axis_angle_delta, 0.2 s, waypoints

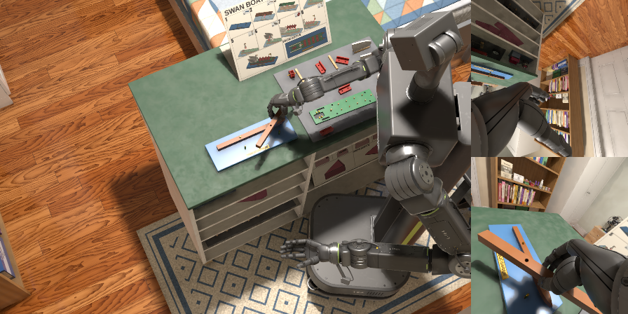R 413 -208 120, 11 24 -96, 91 -42 0, 13, tips 13 24 104, 20 50 105, 5 50 105, -8 36 47, -18 35 43. L 341 345 222, 88 38 28, -46 52 72, 81, tips 13 10 103, 18 -89 104, 3 -90 105, -11 -90 102, -24 -88 86. Base. Camera 423 824 1866, 6 -44 -90, -100 -8 -3

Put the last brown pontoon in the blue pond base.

right position: 2.4 2.4 -0.3; rotation: -0.04 -0.01 -1.00 12.5; gripper: 0.0; thumb: 0.1 1.3 -0.4; index: -0.1 -0.6 -0.2; middle: 0.0 -0.6 -0.2; ring: 0.0 -0.1 0.0; little: 0.0 -0.1 0.1
left position: 0.0 0.0 0.0; thumb: 0.0 0.0 0.0; index: 0.0 0.0 0.0; middle: 0.0 0.0 0.0; little: 0.0 0.0 0.0
base: 0.0 0.0 0.0
